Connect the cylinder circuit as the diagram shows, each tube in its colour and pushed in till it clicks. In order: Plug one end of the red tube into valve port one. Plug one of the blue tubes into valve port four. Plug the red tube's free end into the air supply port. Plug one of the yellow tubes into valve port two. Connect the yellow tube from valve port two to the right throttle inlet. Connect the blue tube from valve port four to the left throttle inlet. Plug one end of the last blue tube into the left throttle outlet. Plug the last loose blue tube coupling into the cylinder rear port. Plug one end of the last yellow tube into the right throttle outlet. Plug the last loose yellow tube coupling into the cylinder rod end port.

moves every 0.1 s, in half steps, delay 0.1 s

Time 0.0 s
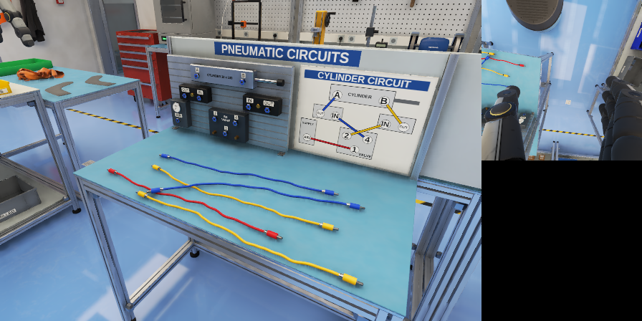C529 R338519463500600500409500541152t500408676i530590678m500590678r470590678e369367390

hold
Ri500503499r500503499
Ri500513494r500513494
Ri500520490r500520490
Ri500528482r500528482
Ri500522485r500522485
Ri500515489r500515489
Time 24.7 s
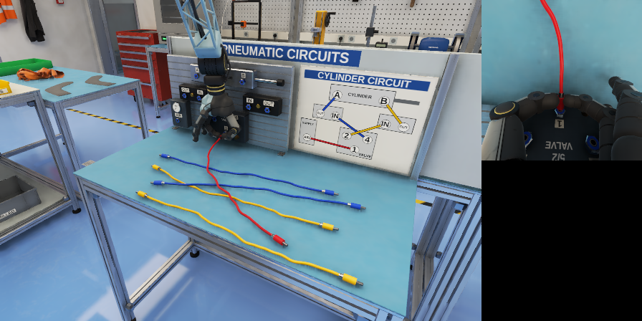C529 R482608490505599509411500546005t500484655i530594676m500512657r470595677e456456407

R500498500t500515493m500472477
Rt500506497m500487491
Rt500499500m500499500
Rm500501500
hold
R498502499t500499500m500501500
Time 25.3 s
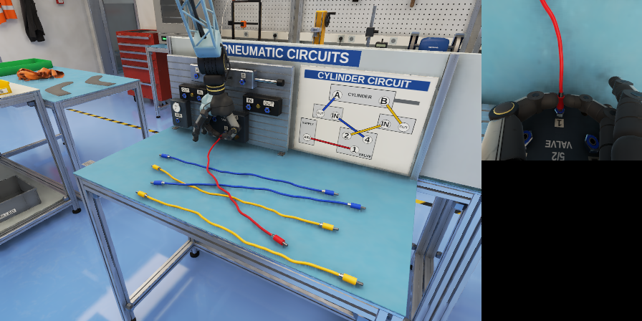C529 R482608490505599509411500546008t500482656i530594676m500513658r470595677e456456407

R494506494499502490500t500498500m500502500
R490508489498504482500t500496499m500504500
R489504491497502483500t500496499
Rt500496499
Rm500500499
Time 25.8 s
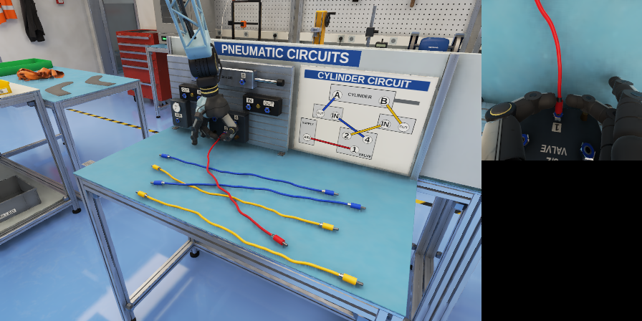C529 R481609488514599508412509547015t500478655i530594676m500517658r470595677e449452412

Rt500500501i500513494m500501501r500512493
Rt500501503i500517491m500502502r500517491
R499500502t500501503i500520487m500503502r500523486
Ri500520485m500501502r500521485
Rt500505501i500515488m500496501
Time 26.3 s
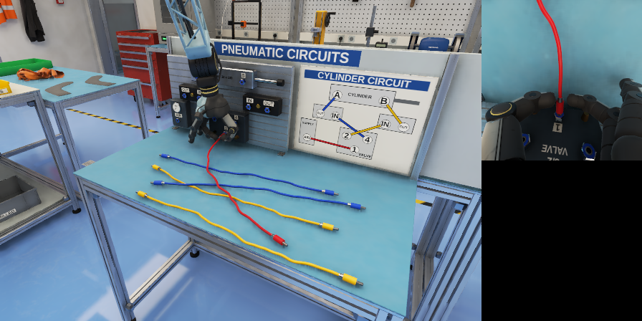C529 R481609488514599508412509547018t500478657i530612667m500519659r470614666e448452413

Rr500508493
Rt500505500m500495500
Rt500499500m500495500
Rm500495500
Rt500499500m500499500
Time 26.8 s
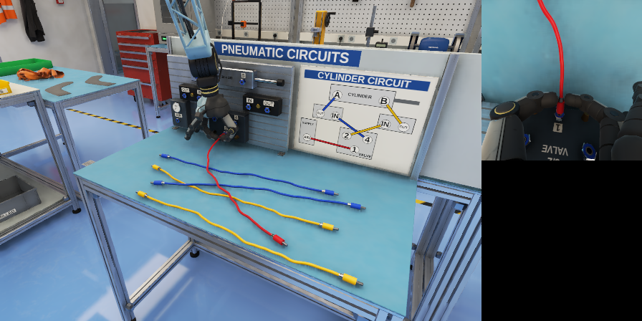C529 R481609488514599508412509547010t500481658i530624657m500514660r470625657e448452413

Rt500508496i500498502m500490493r500496503
Rt500513493i500494505m500483489r500493506
Ri500493506r500493506
R500498500t500512494i500492506r500492506
Ri500492506m500483491r500492506
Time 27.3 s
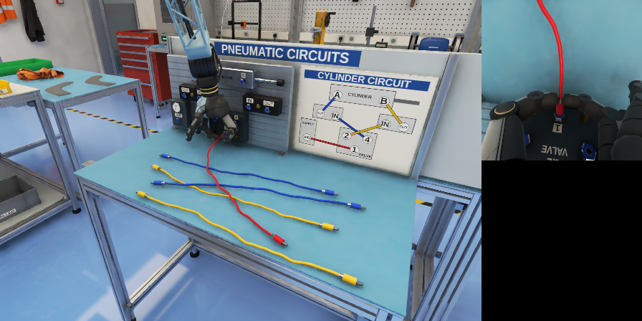C529 R481609488514599508412509547005t500483657i530619661m500511659r470618662e448452413

Ri500492506r500492506
Rt500513494i500492505m500481489r500492505
Rt500515492i500492505m500477485r500492505
R499498502t500518490i500492505m500473482r500492505
R499496504t500520488i500492505m500470478r500492505
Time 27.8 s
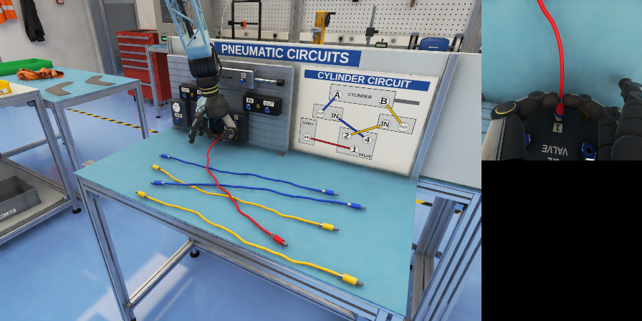C529 R481609488514599508412509547004t500484657i530607669m500511659r470606670e448452413

R502496511t500522486i500492504m500467475r500492504
R509496520t500524484i500491504m500465471
R513498528i500493503
R515496531r500497501
R513498528r500497501
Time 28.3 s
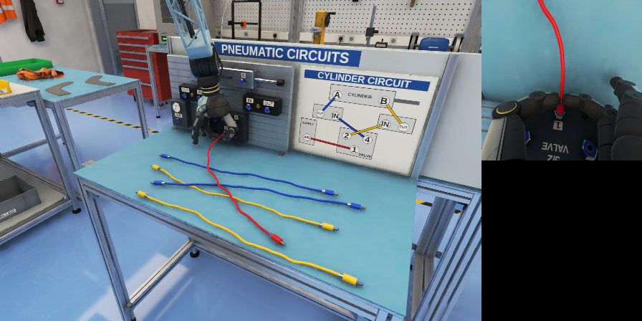C529 R482609489514599507413509548003t500485656i530596675m500511659r470597675e449453413

hold
R505496518
R502496508
R498498503
R496498499
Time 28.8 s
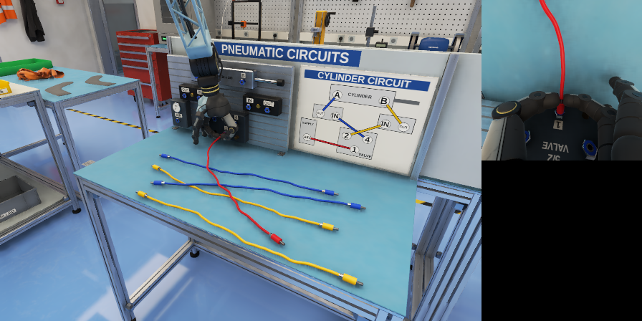C529 R482609489515599508412509547002t500485656i530595676m500511659r470595676e449453413

R493498496
R493498496
R493498496
hold
R493500496500500500500
hold
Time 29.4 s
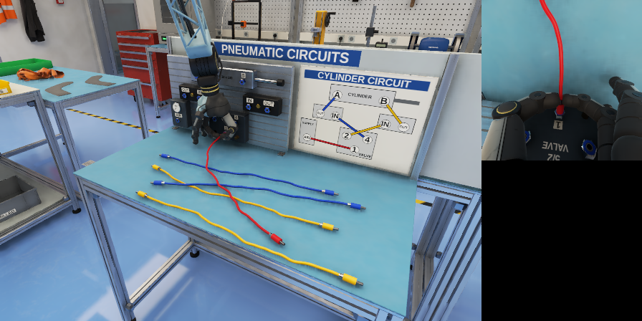C529 R482608489514599508413509548001t500485656i530595676m500510658r470595676e448452413

hold
R494500498t500520487i500503499m500469476r500503499
R496500499t500508494i500514493m500485489r500513493
Rt500494500i500518490m500505499r500521488
R497500501t500489502i500522486m500513501r500526483
Rt500489502i500519487m500516502
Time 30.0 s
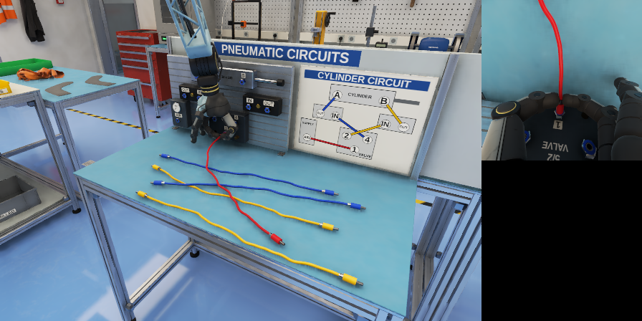C529 R482608489514599508413509548004t500484657i530606671m500510658r470605671e448452413

R498496499t500490502i500512491r500511491
R494478494t500496500i500507495m500505501
R488454485500498500500t500499500m500500501
R481432474499486502500t500501500m500498500
R476426463498470503500e516436439
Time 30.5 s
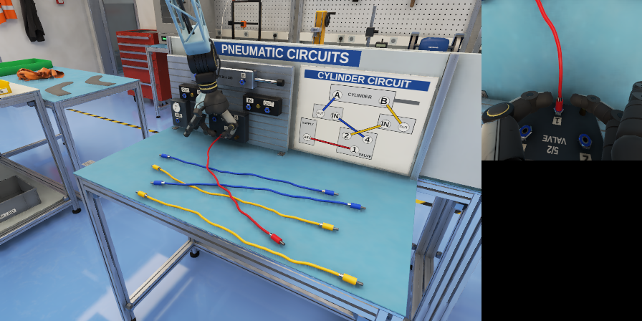C529 R480604488514599508412509547028t500473658i530625657m500525660r470624657e447448412

R474432459497456505500t500501500e528444428
R471442460497448505500e533456428
R467454466495442504500
R461468472495442504500
R454480479495442504500
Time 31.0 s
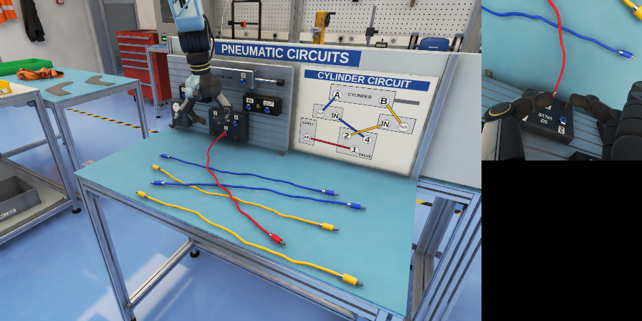C529 R473588479509599510401508512026t500474658i530624658m500523660r470625657e452434396

R452490483495444504500
R449496486493444503500
R447502489493444503500
R448504492493444503500
R448506492494444501500
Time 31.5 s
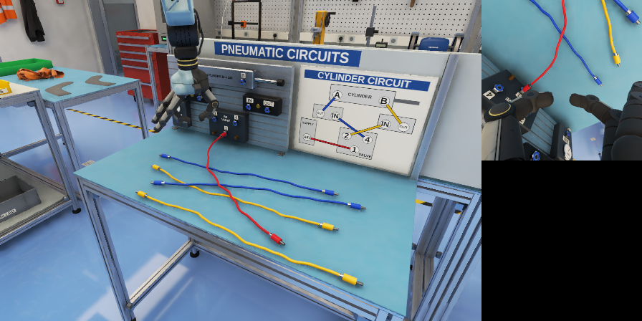C529 R461586474502600508408505462026t500474658i530624658m500523660r470625657e456433390

R445506493494444501500
R441506492494444498500
R437508490494444498500e502512508
R430510490496444499500
R429512487496454499500
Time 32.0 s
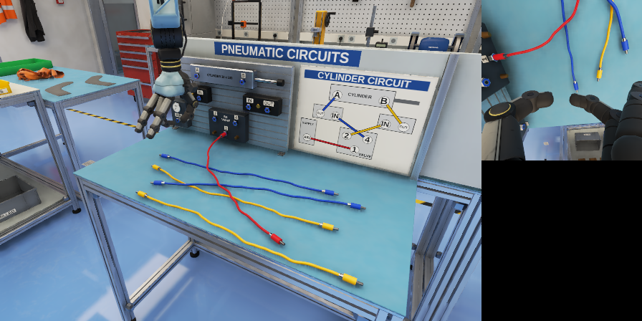C529 R446587472500600503437502422026t500474658i530624658m500523660r470625657e457436391

R434512491496464499500
R457508493498480499500
hold
R501498498500500500500
R500498500
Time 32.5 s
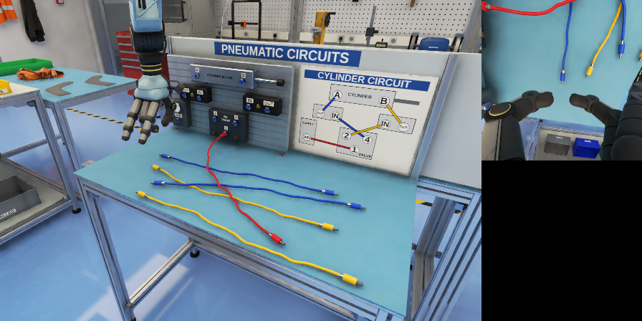C529 R434590470500600500460501408026t500474658i530624658m500523660r470625657e455436394

hold
hold
R505532496501498503500
R509566494502496504500
R510590492501494506500
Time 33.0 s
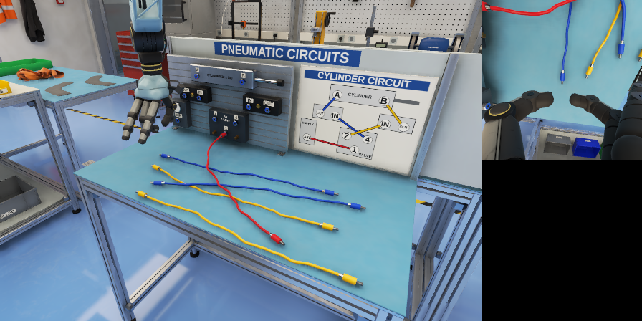C529 R434591470500600500461500408026t500474658i530624658m500523660r470625657e456437395

R510590492501492506500
R504584493502494504500e522566514
R503572495e515556514
R501554498e503538517
R500538500
